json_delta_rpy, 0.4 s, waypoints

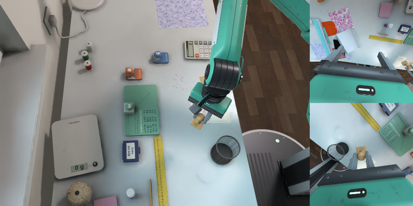R 497 -105 924, 10 14 -98, 81 -58 0, 24. L 637 272 1059, 0 0 -100, 0 -100 0, 110. Camera 687 216 1694, -5 -44 -90, -100 6 3

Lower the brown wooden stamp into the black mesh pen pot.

{"right": {"position": {"x": -85.9, "y": 75.1, "z": -0.9}, "rotation": {"roll": 0.0, "pitch": 0.3, "yaw": -22.2}, "grip": 0.13}, "left": {"position": {"x": 0.1, "y": 0.6, "z": -0.2}, "rotation": {"roll": 0.0, "pitch": -0.1, "yaw": 0.0}}}
